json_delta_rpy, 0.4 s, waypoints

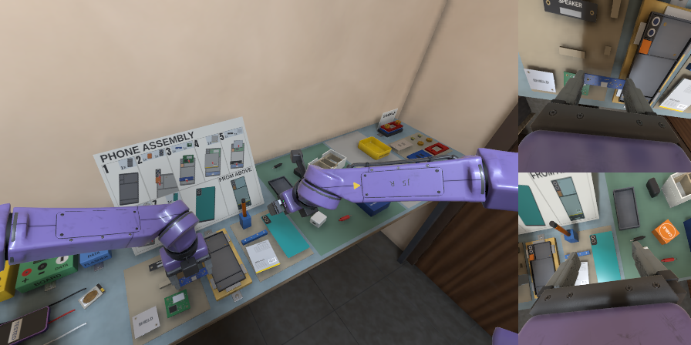R 544 -195 952, 57 6 -82, 23 -97 9, 94. L 454 78 847, 0 1 -100, 26 -97 -1, 71. Base. Camera 132 -19 1450, 73 -17 -66, -22 -97 0

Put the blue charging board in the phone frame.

{"right": {"position": {"x": 0.0, "y": 0.0, "z": 0.1}}, "left": {"position": {"x": -12.3, "y": -77.7, "z": -3.6}, "rotation": {"roll": -0.3, "pitch": -0.1, "yaw": 0.0}, "grip": 0.72}}
